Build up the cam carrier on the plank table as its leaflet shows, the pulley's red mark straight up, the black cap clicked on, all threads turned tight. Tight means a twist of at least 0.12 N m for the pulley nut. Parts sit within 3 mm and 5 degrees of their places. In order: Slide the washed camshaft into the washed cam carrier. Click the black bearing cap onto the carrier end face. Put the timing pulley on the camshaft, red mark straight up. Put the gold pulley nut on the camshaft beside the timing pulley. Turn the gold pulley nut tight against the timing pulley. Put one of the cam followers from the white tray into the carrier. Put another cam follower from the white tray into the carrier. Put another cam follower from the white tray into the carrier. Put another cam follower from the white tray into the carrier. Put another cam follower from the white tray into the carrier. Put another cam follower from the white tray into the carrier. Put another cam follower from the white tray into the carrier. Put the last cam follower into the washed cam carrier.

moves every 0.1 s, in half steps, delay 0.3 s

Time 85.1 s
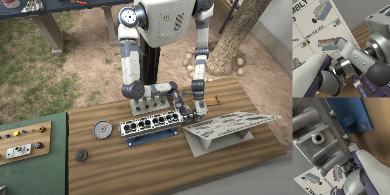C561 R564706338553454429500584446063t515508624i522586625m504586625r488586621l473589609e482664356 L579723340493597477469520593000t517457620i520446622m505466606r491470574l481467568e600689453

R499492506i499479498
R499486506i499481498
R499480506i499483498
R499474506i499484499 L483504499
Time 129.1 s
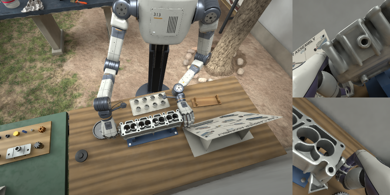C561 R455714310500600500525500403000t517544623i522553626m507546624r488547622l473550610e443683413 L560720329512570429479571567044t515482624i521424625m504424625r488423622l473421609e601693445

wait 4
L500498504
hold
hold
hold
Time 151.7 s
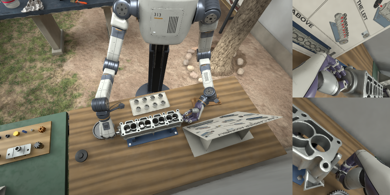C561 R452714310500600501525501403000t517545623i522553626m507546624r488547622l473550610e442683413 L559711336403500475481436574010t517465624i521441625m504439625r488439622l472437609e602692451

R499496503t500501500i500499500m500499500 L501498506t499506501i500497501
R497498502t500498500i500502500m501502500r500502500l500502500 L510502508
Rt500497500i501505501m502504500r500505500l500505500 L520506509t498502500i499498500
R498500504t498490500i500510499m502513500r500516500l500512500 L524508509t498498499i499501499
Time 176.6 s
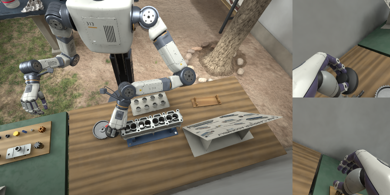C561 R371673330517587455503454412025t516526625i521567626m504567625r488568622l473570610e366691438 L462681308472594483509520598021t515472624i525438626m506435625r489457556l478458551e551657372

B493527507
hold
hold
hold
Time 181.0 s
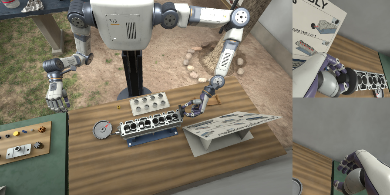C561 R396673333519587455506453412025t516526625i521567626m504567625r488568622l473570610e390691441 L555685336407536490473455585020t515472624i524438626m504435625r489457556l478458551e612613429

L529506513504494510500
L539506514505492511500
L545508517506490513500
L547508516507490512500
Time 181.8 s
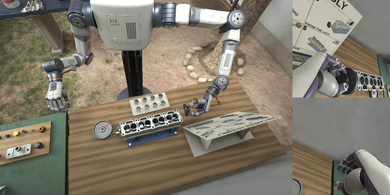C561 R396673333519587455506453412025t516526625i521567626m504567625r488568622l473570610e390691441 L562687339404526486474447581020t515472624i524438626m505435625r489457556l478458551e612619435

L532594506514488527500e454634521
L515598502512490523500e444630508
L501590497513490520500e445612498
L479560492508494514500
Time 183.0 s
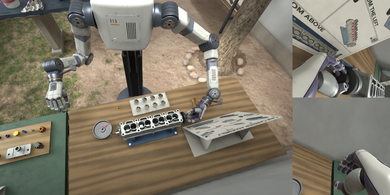C561 R396673333519587455506453412025t516526625i521567626m504567625r488568622l473570610e390691441 L564713338403500475483429569020t514472624i524438626m505435625r489457556l478458551e598658440

L494496499
L490494499
L488494500
L487496498
L486498497
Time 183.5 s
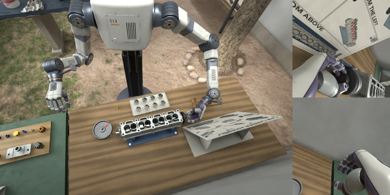C561 R396673333519587455506453412025t516526625i521567626m504567625r488568622l473570610e390691441 L563713338403500475482429568020t514472624i524438626m505435625r489457556l478458551e598658440

L483500496
L480498494
L478500495t504463484i496521492
L480500498
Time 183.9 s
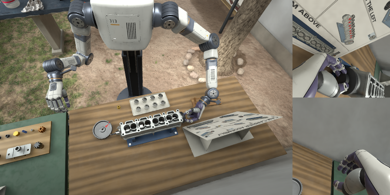C561 R396673333519587455506453412025t516526625i521567626m504567625r488568622l473570610e390691441 L561712337403500475482429568020t514472624i524438626m505435625r489457556l478458551e598657440

hold
hold
hold
L488500500
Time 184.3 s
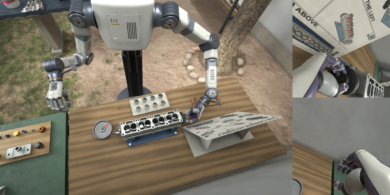C561 R397673333519587455506453412025t516526625i521567626m504567625r488568622l473570610e390691441 L560712337403500474481429568020t514472625i524438626m505436625r489457556l478458551e598657440

L495500503
L499502503
L505502504
L510502505
L516502507
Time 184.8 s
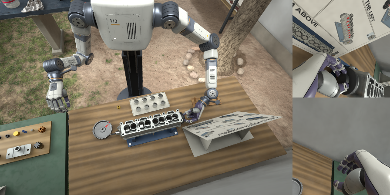C561 R396673333519587455506453412025t516526625i521567626m504567625r488568622l473570610e390691441 L560712337403500474482429568020t514472625i524438626m505435625r489457556l478458551e598657440

L516502507
hold
hold
L508502502t502472490i497517494m501515493
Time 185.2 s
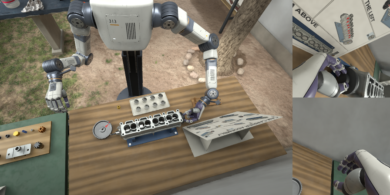C561 R396673332519587455506454412025t516526625i521567626m504567625r488568622l473570610e390691441 L561712337403500475483429569020t514472624i524438626m505435625r489457556l478458551e597658440

L503500501t500490498i499506498m501505498
L503500501t500501500i500499500m500499500
L503500501t500503500i500497500m499497500
Lt500504500i500495500m499496500
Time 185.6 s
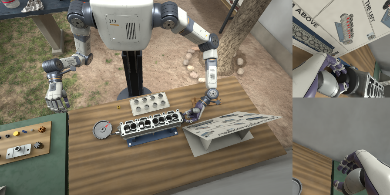C561 R396673332519587455506454412025t516526625i521567626m504567625r488568622l473570610e390691441 L561712337403500475482429569021t514472625i524437626m505435625r489457556l478458551e597658440

Lt500514499i500484499m500484499r500501502l500502504
Lt501512499i500486499m501488500r500502506l500501503
Lt501507500i499491500m501494500r500501504l501502506
Li499499500m501501500
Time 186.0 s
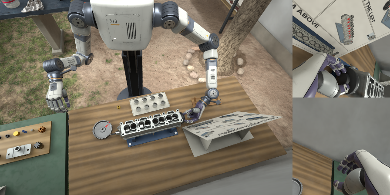C561 R396673333519587455506453412025t516526625i521567626m504567625r488568622l473570610e390691441 L561712337403500475482429569029t514476625i524433626m505430625r489457556l478458551e598658440

Lt500499500i500501500r500500502l500500503
Ll500500502
Lr500500502
Lr500500502
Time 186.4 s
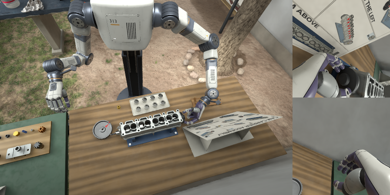C561 R396673333519587455506453412025t516526625i521567626m504567625r488568622l473570610e390691441 L561712337403500475482429569049t515485625i523421626m506421625r490459561l478461557e598658440

R508508498503498501500 L508500502r500500502l501500501
R522524494508494505500 L526500508
R543548486515490509500 L542496514497500495500r500500501
R560568480520486514500 L550486521492502484500r500501501e517468516
R573582474524484516500 L542474523486506469500e524452528
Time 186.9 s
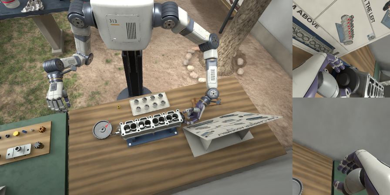C561 R397674333519588456507454411025t516526625i521567626m504567625r488568622l473570610e390691441 L562712337403500475482429569048t515485624i524422626m506421625r490459564l478461559e598658440

R578588474527482517500 L525464525478508457500r500501501e528440534
R580592474528480518500 L506458525475508452500
R580590474528480518500 L497454525473508448500
R580588474527482517500 L496454524473508448500
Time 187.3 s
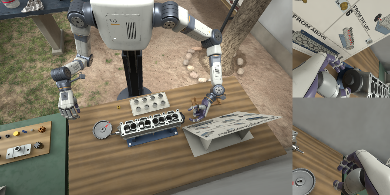C561 R409688329514594470519468407025t516526625i521567626m504567625r488568622l473570610e392691436 L570709341403511477475437573048t515485624i524422626m506422625r490460565l479461559e600652443

R578584474526482515500e516500441 L496456524473508448500
R566574478522484512500e500494446 L496456524473508448500
R547556485516488511500e498494459 L494456525473508448500e502452546
R528534492509494506500 L492458526474508450500e495462545
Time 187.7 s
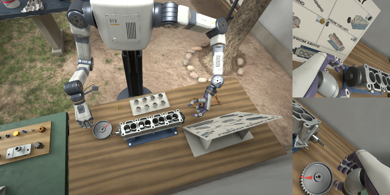C561 R424705325506599490533488406025t516526625i521567626m504567625r488568622l473570610e395692426 L570701346411539477461462584048t515485624i524422626m506422625r490460566l479461559e605640451

L494462525475508455500e492470545
L495464522477508458500e484490547
R500500500500500500500 L495464522477508458500e471514560
L493462523477508455500e450548575
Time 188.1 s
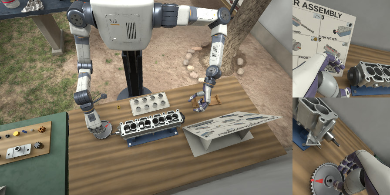C561 R432715322500600500540500408025t516526625i521567626m504567625r488568622l473570610e396692418 L570694350427563472458492590048t515485624i524422626m506422625r490460566l479461559e606630459

L494462525475506452500e431572580
L494462525475506452500e421580574
L494470520479506459500e432564553
L495478515484506470500e445548536
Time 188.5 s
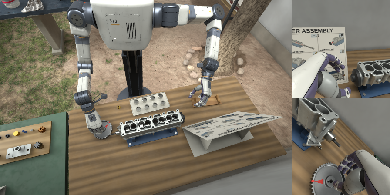C561 R432715322500600500540500408025t516526625i521567626m504567625r488568622l473570610e397692418 L570688354446576464464518592048t515485624i524422626m506422625r490460566l479461559e600632470

L499490506492504484500
hold
L500500500
hold
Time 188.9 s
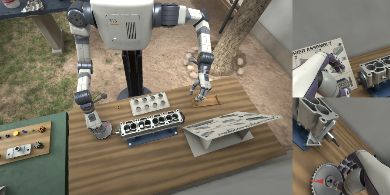C561 R432715322500600500540500408025t516526625i521567626m504567625r488568622l473570610e397692418 L570682358465582455474537589048t515485624i524422626m506422625r490460566l479461559e587645482

hold
Rt499499500i500502500m500501500
Rt499488501i500516500m500508501r500503500
Rt498467499i500535496m500524500r499517500l499508500
Rt499452491i500549488m500548492r499539496l498523497
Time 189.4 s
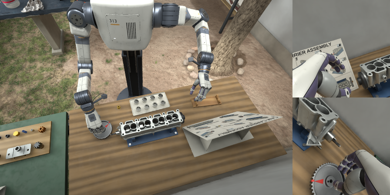C561 R432715322500600500540500408025t515526625i521567626m504567625r488568622l473570610e397692418 L570682358465582455475538589048t515485624i524422626m506422625r490460566l479461559e586646483

Rt500452482i500543484m500551484r500547489l496543485
Rt500469483r501540485l495543477
Rt501485489i500513491r501523488l499528479
Rt501493494m500507495r500512493l502512488
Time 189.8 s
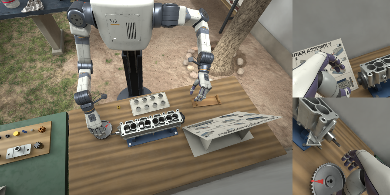C561 R432715322500600500540500408096t514487622i521610619m504604623r487596621l471587608e397692418 L570682358465582455475538589048t515485624i524422626m506422625r490460566l479461559e586646483

Rt501498497r500506496l502504494
R500506500t500500499i500499500m500501499r500503498
R498524501i500499501r500501499
R499544503l499502498
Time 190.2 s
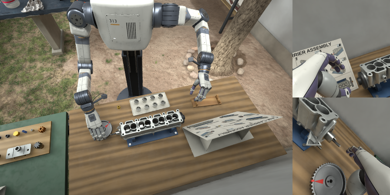C561 R432715322500600500540500408096t515464607i521630607m504629609r487628606l470622587e397692418 L570682358465582455475538589048t515485624i524422626m506422625r490460566l479461559e586646483

R499558503500498500500
R499562503
R498556501
R500548500
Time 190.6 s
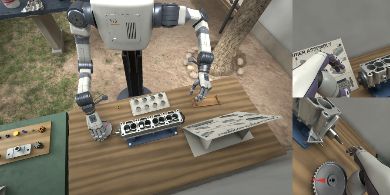C561 R432721322500600500540500408096t515464606i521629608m504629609r487630605l470623586e397692419 L570682358465582455475538589048t515485624i524422626m506422625r490460566l479461559e586646483

R500538500
R500530500
hold
R500506500
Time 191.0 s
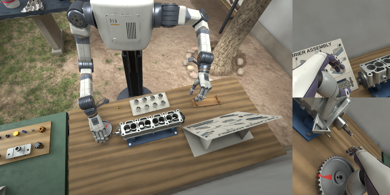C561 R432731322500600500541500409096t515464606i521629608m504629609r487630605l469624584e397692421 L570682358465582455475538589048t515485624i524422626m506422625r490460566l479461559e586646483

Rt500500501
hold
Rt500502503i500496504m500497503r500497503l501497504
Rt500505505i500494505m500496504r500495504l502495505
Ri500493505m500496504r500495504l502495505
Rt500505503i500493505m500495504r500495504l501496504
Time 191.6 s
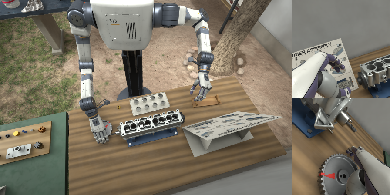C561 R432734323500600500541500409096t515464607i521629608m504629609r487630605l469624584e397692422 L570682358465582455475538589048t515485624i524422626m506422625r490460566l479461559e586646483

Rt500503502i500494504m500495504r500496504
Rt500499498i500495503m500495504r500496504
Ri500495503m500495504r500495504l500497503
Ri500496503m500495504r500494504
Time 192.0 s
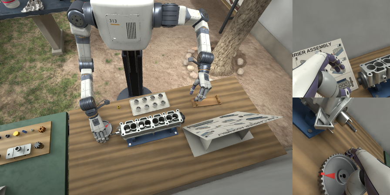C561 R432734323500600500541500409096t515468611i521621614m504624613r487624610l471619590e397692422 L570682358465582455475538589048t515485624i524422626m506422625r490460566l479461559e586646483

Rm500495504r500494504l500496503
Ri500502498m500494503r500494504l500496503
Ri500502498m500494503r500494503l500496504
Rm500494503r500494503l500494505
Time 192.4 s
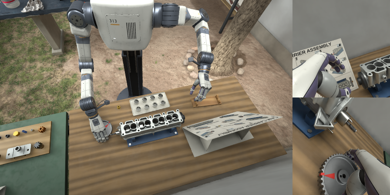C561 R432734322500600500541500409096t515466609i521616618m504618619r488618615l471616594e397692422 L570682358465582455475538589048t515485624i524422626m506422625r490460566l479461559e586646483

Ri500502499m500494503r500494503
Rm500493503l500495503
Rm500492503r500501499l500495503
hold
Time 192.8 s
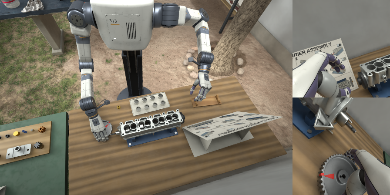C561 R432734322500600499541499409096t515466609i521618616m504614622r488611619l471610598e397692422 L570682358465582455475538589048t515485624i524422626m506422625r490460566l479461559e586646483

Rm500492502
Rt500499500m500497501l500501500
Rt500507505i500495502m500493501r500499500l500503498
Rt501518511i500488505m500489502r500497501
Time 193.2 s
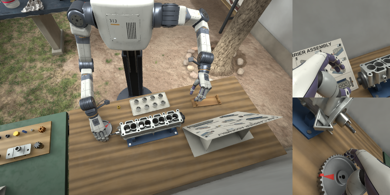C561 R432733322500600499541499409096t515466608i521619616m504612624r488611619l472603602e397692422 L570682358465582455475538589048t515485624i524422626m506422625r490460566l479461559e586646483

Rt501524512i500485505m500486502r500497501
Rt500517507i500492503
Rt499519507i499481508m501474502r500495502l500496502
Rt497523506i499480508l500495503
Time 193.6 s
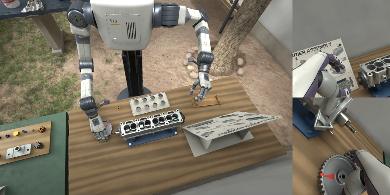C561 R432733322500600499541499409096t515472616i521612619m504612623r488610619l472604603e397692422 L570682358465582455475538589048t515485624i524422626m506422625r490460566l479461559e586646483

Ri499478508m501474502r501494502
Rt497526506i499477506m501474501r501494502
R499502503
R498488501t495526506i499474507m501472501r501492502
